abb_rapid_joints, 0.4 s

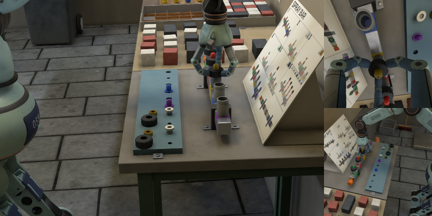R joints -1 41 75 0 57 -135, 593 12 99, 0 0 -100, -72 70 0, 39, tips 0 -27 133, 24 13 133, -25 15 133. Torso joints 282. Base. Camera 447 -1407 647, -1 91 -41, 100 -1 -4
MoveAbsJ [-1.1,41.1,74.6,0.0,56.5,-134.6], vmax, fine, tool0;
g_MoveTo 39.4;
Set_thumb [0.0,-26.7,133.1];
Set_index [23.8,13.5,133.3];
Set_middle [-24.7,15.1,132.9];
Set_torso [282.2];
Set_base [0.0,0.0,0.0];

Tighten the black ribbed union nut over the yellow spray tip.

MoveAbsJ [-1.1,41.1,74.8,0.3,56.4,-83.2], vmax, fine, tool0;
g_MoveTo 22.2;
Set_thumb [0.0,-14.4,125.6];
Set_index [6.9,4.3,121.7];
Set_middle [-7.9,3.9,122.2];
Set_base [-0.2,-0.1,0.0];
